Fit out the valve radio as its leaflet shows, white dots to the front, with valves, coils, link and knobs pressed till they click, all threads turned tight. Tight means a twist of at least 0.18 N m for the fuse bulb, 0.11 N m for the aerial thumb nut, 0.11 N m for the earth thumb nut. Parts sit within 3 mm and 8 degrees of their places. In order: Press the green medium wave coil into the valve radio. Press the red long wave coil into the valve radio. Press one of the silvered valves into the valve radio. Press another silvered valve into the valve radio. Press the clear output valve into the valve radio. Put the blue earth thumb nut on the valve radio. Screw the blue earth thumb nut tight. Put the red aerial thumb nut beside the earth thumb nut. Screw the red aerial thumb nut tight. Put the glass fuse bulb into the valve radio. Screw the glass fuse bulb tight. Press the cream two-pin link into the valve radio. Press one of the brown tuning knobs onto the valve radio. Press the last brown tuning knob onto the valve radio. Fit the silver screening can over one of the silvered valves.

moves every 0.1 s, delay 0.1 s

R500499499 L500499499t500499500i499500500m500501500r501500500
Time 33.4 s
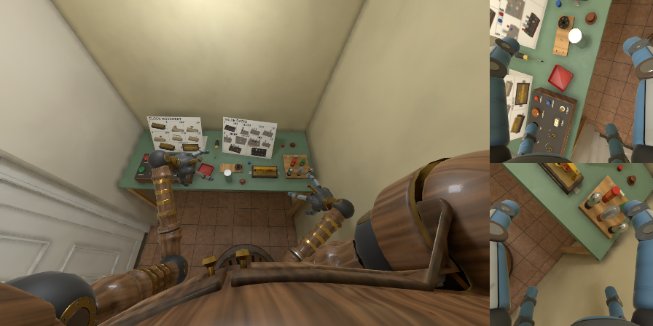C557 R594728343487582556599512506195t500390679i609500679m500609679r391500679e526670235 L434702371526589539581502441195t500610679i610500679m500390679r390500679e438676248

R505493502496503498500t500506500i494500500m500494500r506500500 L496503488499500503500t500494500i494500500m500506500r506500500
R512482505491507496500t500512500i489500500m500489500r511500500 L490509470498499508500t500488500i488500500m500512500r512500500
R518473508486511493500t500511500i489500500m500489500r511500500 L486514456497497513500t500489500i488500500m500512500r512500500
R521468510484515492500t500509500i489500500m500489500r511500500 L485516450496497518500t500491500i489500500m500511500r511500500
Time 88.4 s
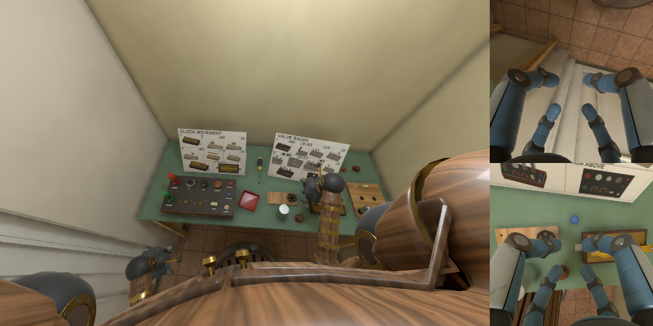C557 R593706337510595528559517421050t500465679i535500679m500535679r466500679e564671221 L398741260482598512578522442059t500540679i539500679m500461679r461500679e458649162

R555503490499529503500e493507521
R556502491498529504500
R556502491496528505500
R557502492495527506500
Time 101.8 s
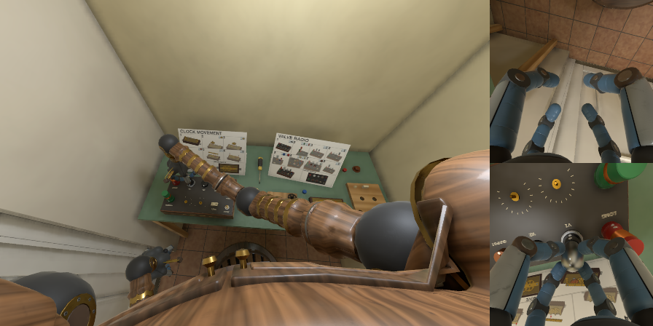C557 R421707360498600497455502589034t500473679i528500679m501526680r476500678e508652305 L399741259482598512578522442059t500540679i539500679m500461679r461500679e459649161

Rt500494500i504500499m499506499r493500500
Ri507500500m499509500r491500501
Rt500495500r492500501
Ri503500500m500504500
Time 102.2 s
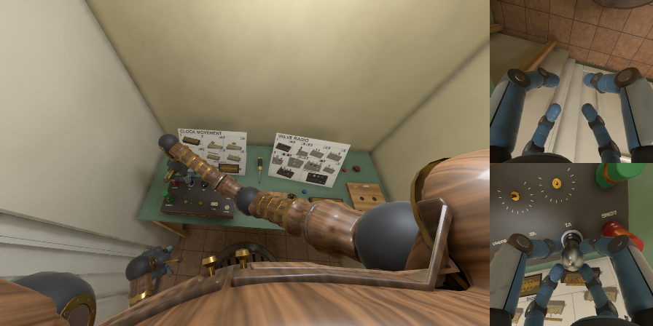C557 R421707361499600497455502589046t500467679i533500679m500532679r469500678e508652305 L399741259482598512578522442059t500540679i539500679m500461679r461500679e459649161

R501496499m500501500
R501481499r499500500
R504467499
R516468497501503501500
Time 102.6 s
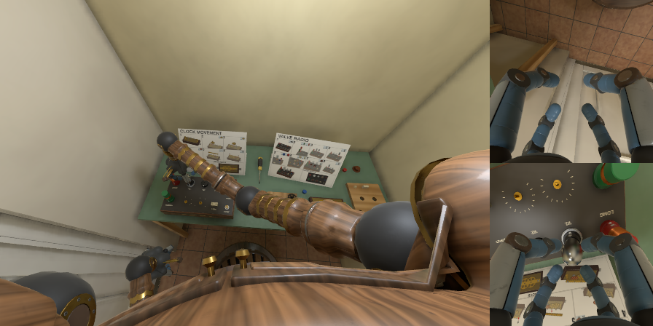C557 R421701360498600498455501589050t500465679i535500679m500535679r466500679e508651305 L399741259482598512578522442059t500540679i539500679m500461679r461500679e459649161

R530479494503507502500
R542489491506510504500
R549495490508512507500
R553500490508514509500
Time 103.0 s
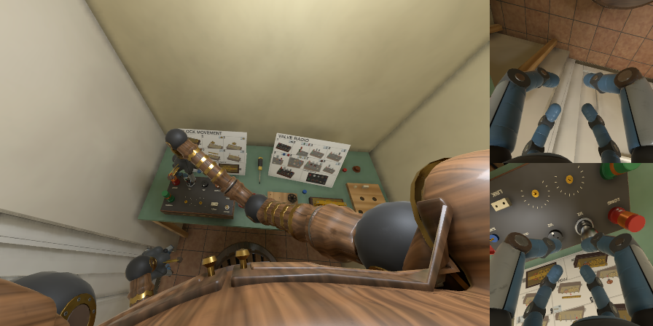C557 R435693358493600505466493594050t500465679i535500679m500535679r466500679e516659300 L399741259482598512578522442059t500540679i539500679m500461679r461500679e459649161

R554502490508514511500
R556503490508515511500
R559505489507517510500
R561505489504519508500
